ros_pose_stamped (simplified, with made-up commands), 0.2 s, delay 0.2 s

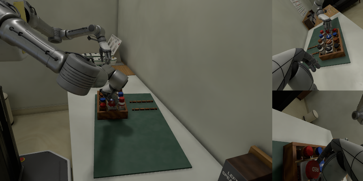R 534 -122 103, 35 24 -91, -55 84 1, 27, tips 13 19 134, 17 74 135, 7 48 68, -11 47 60. L 573 310 211, 0 0 -100, -34 94 0, 60, tips 12 -13 134, 26 -89 136, 7 -89 135, -11 -44 71. Base. Camera 310 -1050 636, 33 84 -43, 94 -34 7
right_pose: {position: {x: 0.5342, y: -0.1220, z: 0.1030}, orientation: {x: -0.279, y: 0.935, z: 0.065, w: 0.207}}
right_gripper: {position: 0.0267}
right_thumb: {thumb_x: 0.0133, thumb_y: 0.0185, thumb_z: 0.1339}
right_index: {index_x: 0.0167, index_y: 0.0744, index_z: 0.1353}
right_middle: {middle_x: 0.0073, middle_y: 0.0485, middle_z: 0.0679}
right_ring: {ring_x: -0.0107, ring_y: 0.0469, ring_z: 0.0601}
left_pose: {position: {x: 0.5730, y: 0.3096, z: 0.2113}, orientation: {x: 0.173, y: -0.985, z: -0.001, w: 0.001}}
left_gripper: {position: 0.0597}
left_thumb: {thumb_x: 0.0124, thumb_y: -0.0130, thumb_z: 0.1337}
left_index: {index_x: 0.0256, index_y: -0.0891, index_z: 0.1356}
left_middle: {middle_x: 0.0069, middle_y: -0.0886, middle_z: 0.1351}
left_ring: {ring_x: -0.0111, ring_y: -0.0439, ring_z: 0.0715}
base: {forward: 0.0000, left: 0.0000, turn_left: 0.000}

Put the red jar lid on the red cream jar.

right_pose: {position: {x: 0.5353, y: -0.1177, z: 0.1027}, orientation: {x: -0.279, y: 0.935, z: 0.064, w: 0.208}}
right_gripper: {position: 0.0118}
right_thumb: {thumb_x: 0.0143, thumb_y: 0.0336, thumb_z: 0.1318}
right_index: {index_x: 0.0184, index_y: 0.0604, index_z: 0.1318}
right_middle: {middle_x: 0.0073, middle_y: 0.0480, middle_z: 0.0684}
right_ring: {ring_x: -0.0106, ring_y: 0.0463, ring_z: 0.0605}
left_pose: {position: {x: 0.5729, y: 0.3097, z: 0.2113}, orientation: {x: 0.172, y: -0.985, z: 0.000, w: 0.001}}
left_gripper: {position: 0.0598}
left_thumb: {thumb_x: 0.0127, thumb_y: -0.0129, thumb_z: 0.1337}
left_index: {index_x: 0.0255, index_y: -0.0894, index_z: 0.1353}
left_middle: {middle_x: 0.0066, middle_y: -0.0889, middle_z: 0.1348}
left_ring: {ring_x: -0.0111, ring_y: -0.0439, ring_z: 0.0716}
base: {forward: 0.0000, left: -0.0001, turn_left: 0.000}
